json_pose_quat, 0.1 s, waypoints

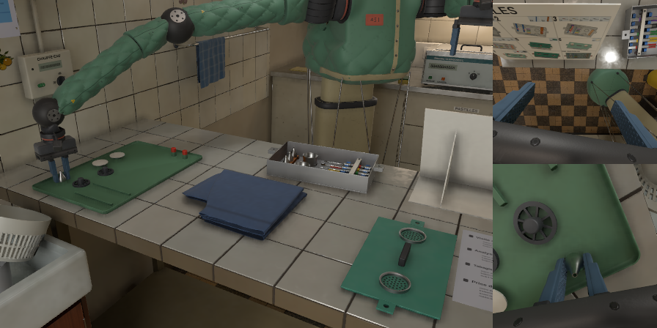R 394 -1177 19, 0 0 -100, 52 -86 0, 24. L 657 4 397, 0 0 -100, -81 -59 0, 110. Base. Camera 1707 -850 589, -90 18 -40, 20 98 0
{"right": {"position": [0.394, -1.177, 0.019], "rotation": [0.002, -0.963, -0.269, -0.002], "gripper": 0.024}, "left": {"position": [0.657, 0.004, 0.397], "rotation": [0.001, -0.892, 0.452, 0.001], "gripper": 0.110}, "base": [0.000, 0.000, 0.000]}

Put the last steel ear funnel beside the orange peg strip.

{"right": {"position": [0.394, -1.177, 0.038], "rotation": [0.001, -0.963, -0.269, 0.002], "gripper": 0.000}, "left": {"rotation": [0.001, -0.892, 0.452, 0.003]}, "base": [0.000, 0.000, -0.001]}
